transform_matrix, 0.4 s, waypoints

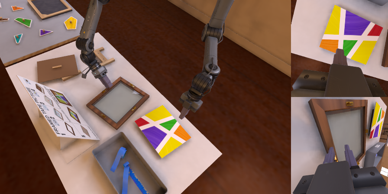R 490 -164 47, 4 70 -72, 4 72 70, 30. L 477 329 148, 37 -5 -93, -15 -99 0, 0. Base. Camera 1004 425 960, -51 -31 -80, -57 82 4
right matrix: -0.999 0.040 0.036 0.490 0.054 0.716 0.696 -0.164 0.002 0.697 -0.717 0.047; gripper: 0.030
left matrix: 0.918 -0.147 0.368 0.477 -0.137 -0.989 -0.054 0.329 0.372 -0.001 -0.928 0.148; gripper: 0.000
base: 0.000 0.000 0.000

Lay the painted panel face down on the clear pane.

right matrix: -0.928 0.336 0.158 0.489 0.344 0.618 0.707 -0.200 0.140 0.710 -0.690 0.112
left matrix: 0.741 -0.406 0.536 0.464 -0.478 -0.878 -0.005 0.339 0.472 -0.252 -0.844 0.132; gripper: 0.013
